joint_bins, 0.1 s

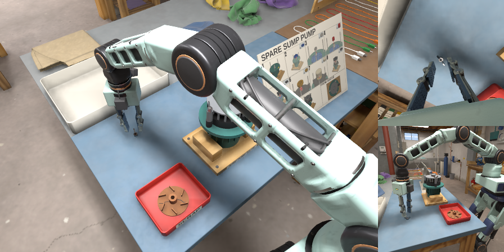R joints -17 65 0 54 0 61 46, 667 191 56, 0 0 -100, -49 -87 0, 34. Torso joints 398. Base. Camera 65 292 724, 57 -30 -76, -50 -87 -3

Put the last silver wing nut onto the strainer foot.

128 128 128 128 128 128 128 63 128 128 128 128
